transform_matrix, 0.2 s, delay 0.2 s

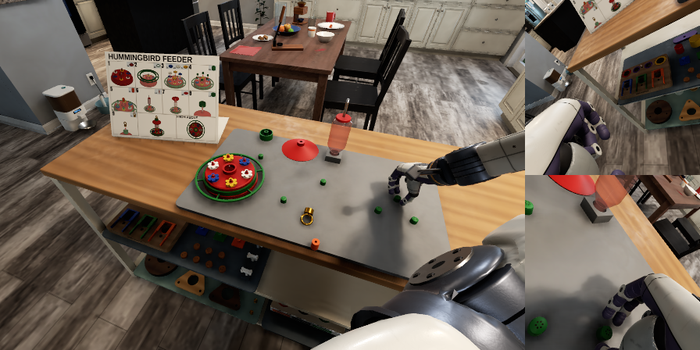R 293 -612 35, -3 1 -100, 90 -43 -3, 27, tips 15 26 124, 24 68 125, 6 68 125, -10 40 66, -21 39 60. L 449 340 77, 8 -4 -100, -90 42 -9, 23, tips 17 -20 106, 16 -73 108, 6 -44 74, -10 -40 66, -21 -39 59. Base. Head -33 44. Camera 118 -45 546, 61 -39 -69, -54 -84 0
right matrix: 0.427 0.904 -0.032 0.293 0.904 -0.426 0.013 -0.612 -0.002 -0.035 -0.999 0.035; gripper: 0.027; thumb: 0.015 0.026 0.124; index: 0.024 0.068 0.125; middle: 0.006 0.068 0.125; ring: -0.010 0.040 0.066; little: -0.021 0.039 0.060
left matrix: -0.423 -0.903 0.081 0.449 -0.906 0.421 -0.037 0.340 -0.001 -0.090 -0.996 0.077; gripper: 0.023; thumb: 0.017 -0.020 0.106; index: 0.016 -0.073 0.108; middle: 0.006 -0.044 0.074; ring: -0.010 -0.040 0.066; little: -0.021 -0.039 0.059
base: 0.000 0.000 0.000
head: -0.573 0.761

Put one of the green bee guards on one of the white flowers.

right matrix: 0.426 0.904 -0.032 0.294 0.904 -0.426 0.011 -0.612 -0.004 -0.033 -0.999 0.030; ring: -0.010 0.040 0.067
left matrix: -0.422 -0.903 0.081 0.450 -0.906 0.421 -0.038 0.341 0.000 -0.089 -0.996 0.076
